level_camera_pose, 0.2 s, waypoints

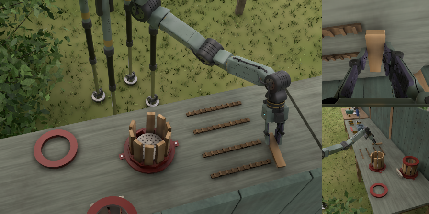R 490 1198 702, 12 89 -45, 99 -5 16, 31. Base. Camera 2058, 4 82 57, 100 -5 0
R622800425512589455599495516031 B500500500

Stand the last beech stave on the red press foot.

R615792428516582445586462468001
